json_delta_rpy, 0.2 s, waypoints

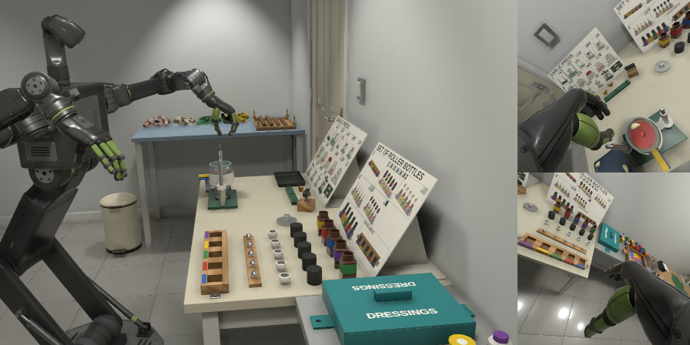R 365 -427 312, -1 0 -100, 100 0 -1, 96, tips 15 -12 123, 21 106 124, 4 106 125, -13 107 122, -28 104 102. L 480 292 263, -1 -1 -100, -98 -19 1, 24, tips 15 -27 124, 24 -66 125, 6 -67 125, -10 -41 66, -21 -39 58. Base. Camera 924 -1377 597, -18 94 -28, 98 18 -3

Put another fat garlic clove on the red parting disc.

{"right": {"position": {"x": -0.8, "y": 1.0, "z": 0.6}, "rotation": {"roll": -0.1, "pitch": 0.0, "yaw": 0.0}, "thumb": {"thumb_x": -0.1, "thumb_y": 0.0, "thumb_z": 0.0}}, "left": {"position": {"x": -22.4, "y": 51.3, "z": -13.6}, "rotation": {"roll": -0.4, "pitch": -0.1, "yaw": 0.0}, "grip": 0.26, "thumb": {"thumb_x": 0.1, "thumb_y": 0.6, "thumb_z": -0.2}, "index": {"index_x": 0.0, "index_y": -0.3, "index_z": 0.0}, "middle": {"middle_x": 0.0, "middle_y": -0.5, "middle_z": 0.0}, "ring": {"ring_x": 0.0, "ring_y": 0.9, "ring_z": 0.2}, "little": {"little_x": 0.0, "little_y": -0.1, "little_z": 0.9}}, "base": {"forward": 0.1, "left": 0.1, "turn_left": 0.0}}
